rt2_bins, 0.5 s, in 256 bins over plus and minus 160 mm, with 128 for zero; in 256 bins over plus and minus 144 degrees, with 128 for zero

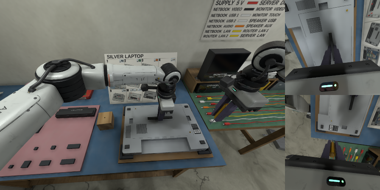R 396 -315 964, 0 0 -100, 100 5 0, 17. L 450 -91 877, 0 0 -100, 100 5 0, 11. Base. Head 0 45. Camera 149 1 1335, 71 0 -71, 0 -100 0

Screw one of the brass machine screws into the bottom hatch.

0 128 128 128 128 128 128 255 128 128 136 128 128 128 255 128 128 128 128 128
